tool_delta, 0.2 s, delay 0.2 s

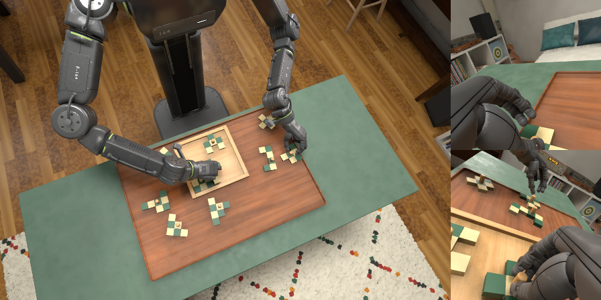R -25 960 275, 10 97 23, 99 -11 3, 6, tips 13 29 105, 20 47 106, 5 48 105, -8 35 51, -18 34 46. L 270 950 339, -2 87 -50, -91 19 37, 23, tips 13 -22 104, 20 -57 106, 5 -57 106, -8 -33 56, -18 -33 50. Base. Camera 1008, 3 94 33, 100 -3 0

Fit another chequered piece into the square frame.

R496498507500500501494t500504499i499497499m500498499r500500501l500500500 L500500500t500500500i500500500m500500500r500500500l499500499 B500500500
